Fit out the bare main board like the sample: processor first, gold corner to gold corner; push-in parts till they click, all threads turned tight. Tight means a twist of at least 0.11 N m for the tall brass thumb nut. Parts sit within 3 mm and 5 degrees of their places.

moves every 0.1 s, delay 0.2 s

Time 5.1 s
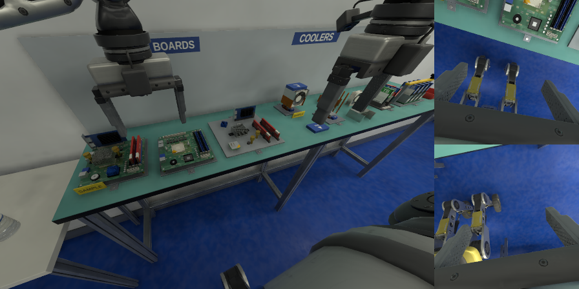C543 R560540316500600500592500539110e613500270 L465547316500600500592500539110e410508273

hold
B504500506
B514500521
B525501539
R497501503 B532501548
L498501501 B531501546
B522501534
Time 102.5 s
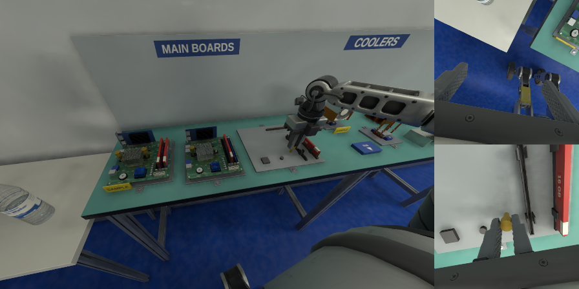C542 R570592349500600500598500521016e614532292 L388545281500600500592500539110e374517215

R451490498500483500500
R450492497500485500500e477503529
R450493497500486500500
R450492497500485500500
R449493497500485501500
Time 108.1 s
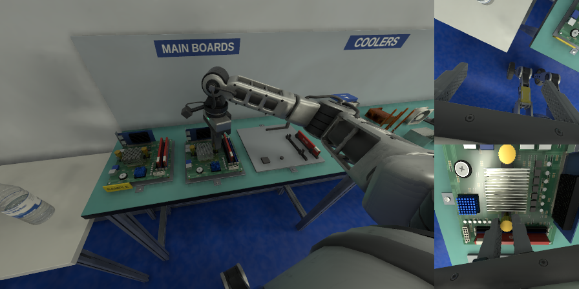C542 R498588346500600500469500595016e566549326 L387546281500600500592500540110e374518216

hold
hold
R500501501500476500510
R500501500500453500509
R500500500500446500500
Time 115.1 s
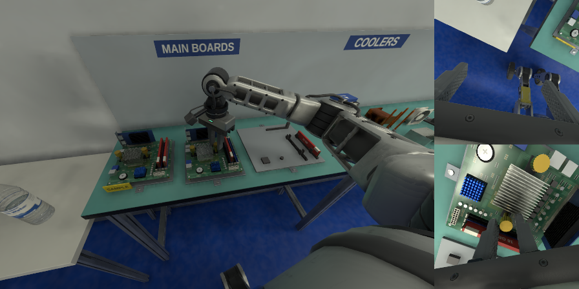C542 R498588346500600499417500556025e566547326 L387546281500600500592500540110e374518216

R500500500501446500500
R500500500500446500500
R500500500500446500500
R500500500500445500500
R500500500500445500500
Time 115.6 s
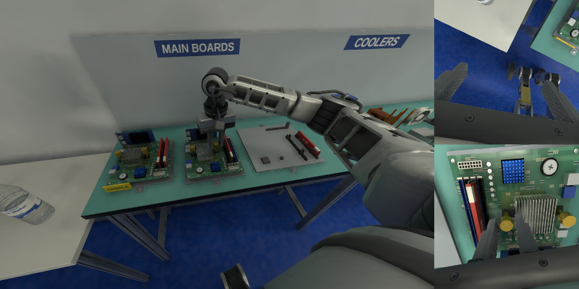C542 R498588346500600500410500457025e567545326 L387546281500600500592500540110e374518216

R500500500500446500500
R500500500500446500500
R500500500500446500500
R500500500500446500500
R500500500500445500500
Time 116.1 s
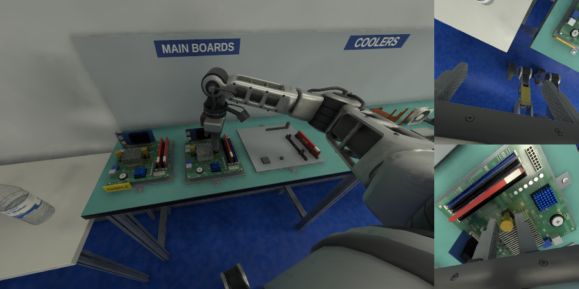C542 R498588346500600500492500400025e567543326 L387546281500600500592500540110e374518216

R500500500500445500500
R500500500500446500500
R500500500500446500500
R500500500500446500500
R500499500500446500500
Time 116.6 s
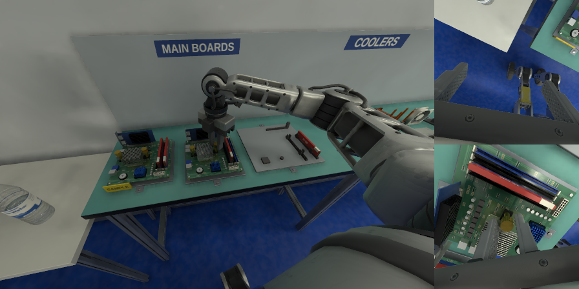C542 R498588346500600500582500442025e567542327 L387546281500600500592500540110e374518216

R500499500500445500500
R500500500500445500500
R500501500500446500500
R500500500500446500500
R500500500500453500493
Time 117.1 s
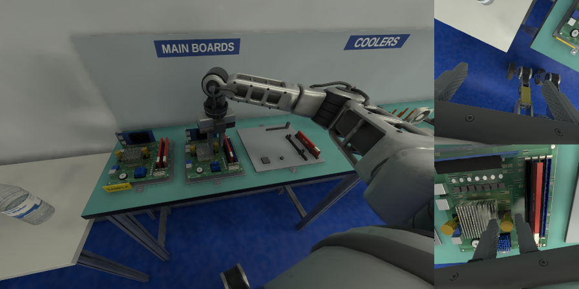C542 R498588346500600500591500542025e567541327 L387546281500600500592500540110e374518216

R500500500500492500500e502496500
R500500500500533500493
R500500500500551500500
R500500500500554500500
R500500500500554500500
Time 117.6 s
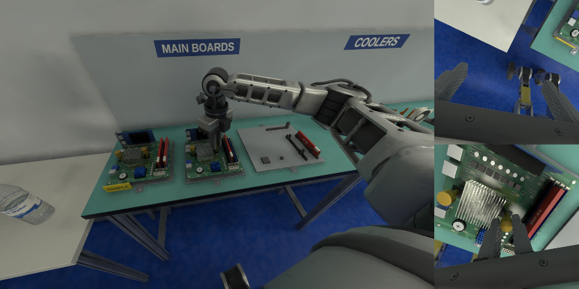C542 R498588346500600500571500570017e568539327 L387546281500600500592500540110e374518216

R500500500500555500494
R500499500500555500500
R500499500500554500500
R500499500500554500500
R500499500500555500500
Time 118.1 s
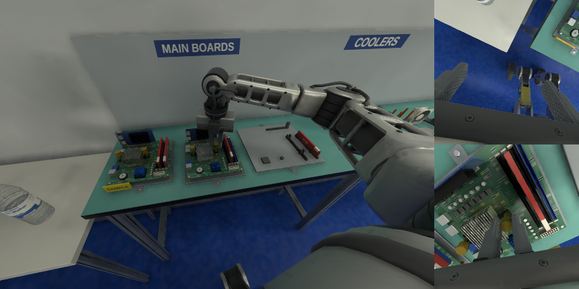C542 R498588346500600500597500474016e568541327 L387546281500600500592500540110e374518216

R500499500500555500500
R500499500500554500500
R500499500500554500500
R500499500500555500500
R500499500500555500500
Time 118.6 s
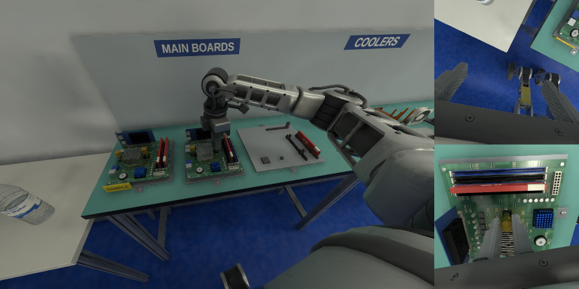C542 R498588345500600500527500404016e567543326 L387546281500600500592500540110e374518216

R500499500500554500500
R500499500500554501500
R500499501500555501500
R500499501500555500500e500500500
R500499501500554500500
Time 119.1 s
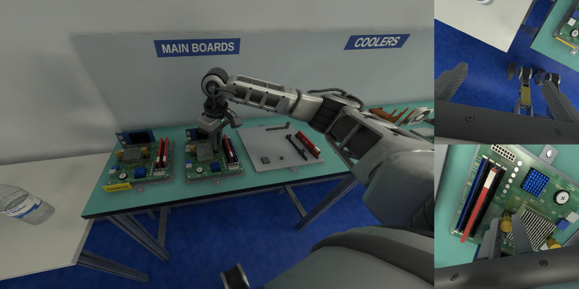C542 R498588345500600500430500428016e567545326 L388546281500600500592500540110e374518216

R500499501500554500500
R500499501500555500500
R500499501500555500500
R500499501500555500500
R500499501500554500500
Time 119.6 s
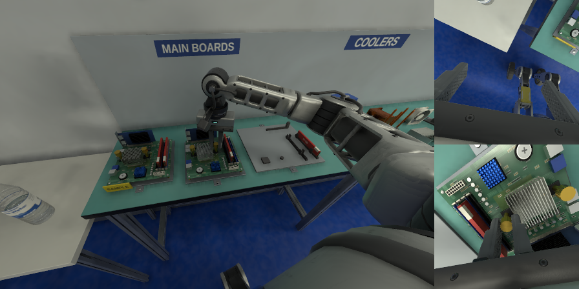C542 R498588345500600500403500524016e566546326 L387546281500600500592500540110e374518216

R500499501500554501500
R500499501500555501500
R500499501500551500500
R500499501500531500500
R500499501500511500500
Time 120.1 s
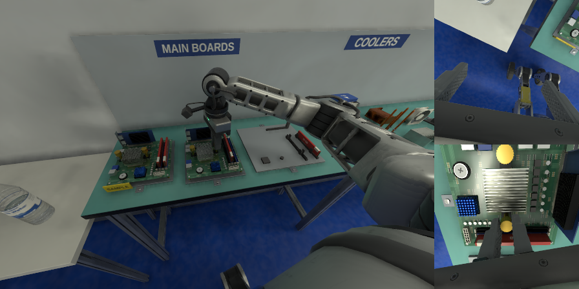C542 R498588345499600500472500596016e566549325 L388546281500600500592500540110e374518216

hold
hold
R500499500500477500510
R500499500500453500509
R500500500500445500500
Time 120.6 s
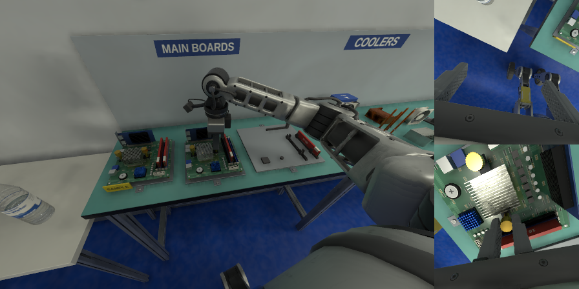C542 R498588345500600500500500600016e566549325 L387546281500600500592500540110e374518216

R500500500500445500500
R500500500500446500500
R500500500500446500500
R500500500500445500500
R500500500500445500500
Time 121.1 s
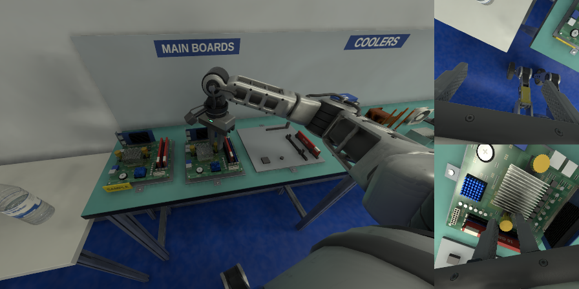C542 R498588346500600500417500556026e566547326 L387546281500600500592500540110e374518216

R500500500500446500500
R500500500501446500500
R500500500501446500500
R500500500500445500500
R500500500500445500500
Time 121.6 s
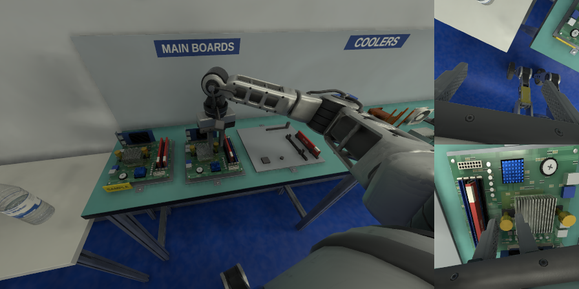C542 R498588346500600500410500457025e566545326 L387546281500600500592500540110e374518216

R501500500500446500500
R500500500500446500500
R500500500500445500500
R500500500500445500500
R500500500500446500500
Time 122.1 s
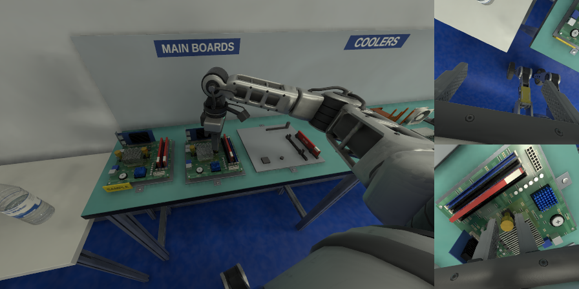C542 R498588346500600500492500400025e567543326 L388546281500600500592500540110e374518216

R500500500500446500500
R500500500500446500500
R500500500500446500500
R500500500500445500500
R500500500500445500500
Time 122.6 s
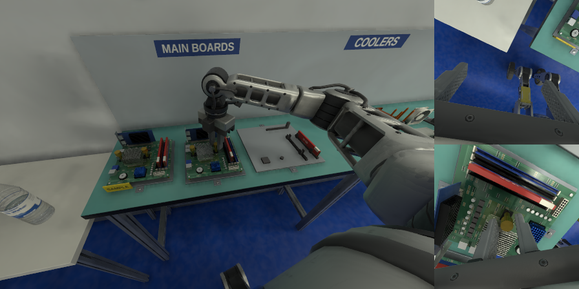C542 R498588346500600500582500442025e567542327 L387546281500600500592500540110e374518216

R500500500500446500500
R500500500500446500500
R500500500500445500500e502495500
R500500500500445500500
R500500500501453500493
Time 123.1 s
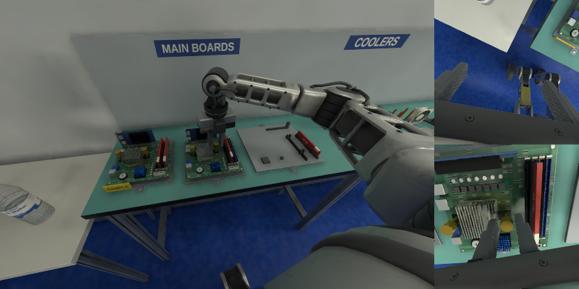C542 R498588346500600500591500541025e568541327 L387546281500600500592500540110e374518216

R500500500500492500500
R500500500500533500493
R500500500500551500500
R500500500500554500500
R500500500500555500500
